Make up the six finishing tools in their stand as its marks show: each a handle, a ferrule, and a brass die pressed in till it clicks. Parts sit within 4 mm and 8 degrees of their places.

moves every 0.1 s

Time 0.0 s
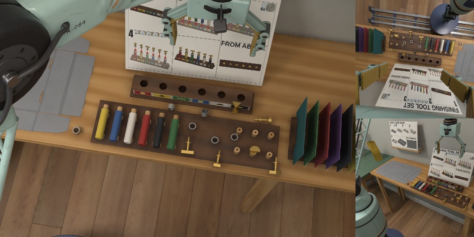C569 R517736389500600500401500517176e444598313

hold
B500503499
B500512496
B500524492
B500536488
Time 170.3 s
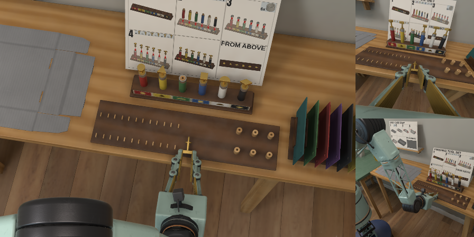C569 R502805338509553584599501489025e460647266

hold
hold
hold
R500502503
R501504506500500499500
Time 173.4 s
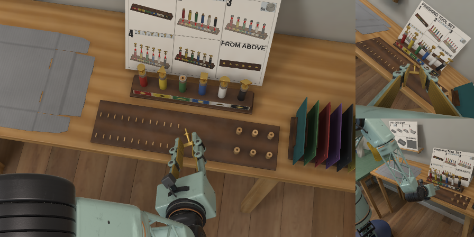C569 R502787344503556583588459524035e450633270

R500478504498482479500
R499480505497482479500
R499481506497482478500
R499482508497482478500
R499483510498482479500
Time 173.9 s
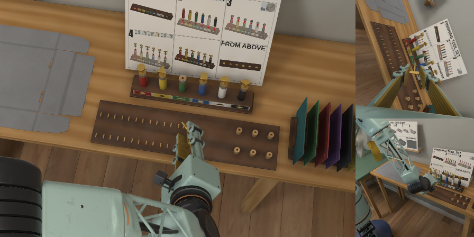C569 R502776347499560580551432552035e442625273

R499485511498482479500
R499487512498482478500
R499488515497482478500
R498490516497482478500
R498491517497482478500
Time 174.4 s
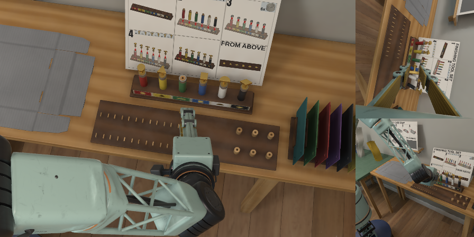C569 R502769354497565576499424565035e435619279

R498493517497483478500
R498495518497483478500
R498497519498482477500
R498498519498482477500
R498499520498483478500
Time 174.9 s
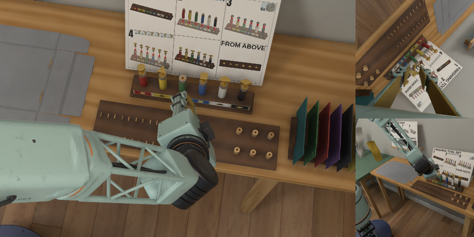C569 R501767364500570572447439559035e430615286

R498500521497483478500
R498501522497482478500
R497501523497482478500
R497502524497483478500
R497504525498484479500
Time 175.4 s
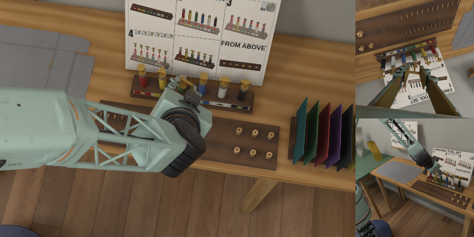C569 R499768376506573568411472537035e425614295

R498507524498486481500
R498510522499488485500
R498512517499491488500
R499511510500494492500
R500509504500497495500
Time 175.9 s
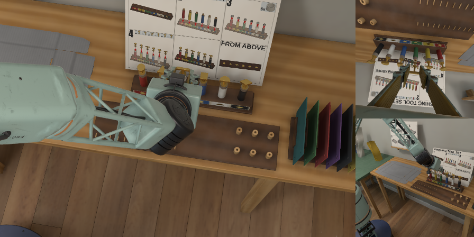C569 R499773386510573568402498517035e426616303

R500505501
hold
hold
hold
hold
R500501500
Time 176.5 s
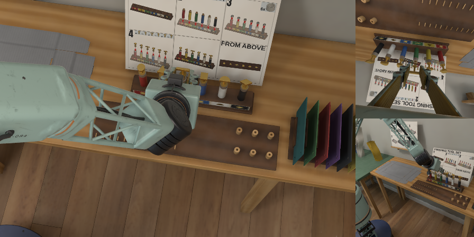C569 R499774387511572568401500516035e426617303

R500503499
R500505499
R500505499
R500505500
R500505500
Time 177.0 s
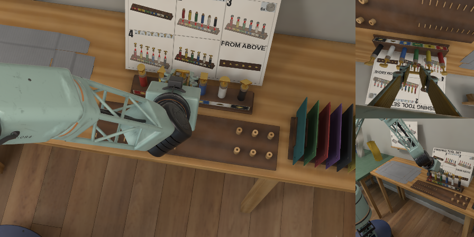C569 R499777387511572568401500516035e427618303

R500505500
R500505500
R500505500
hold
hold
R500501500
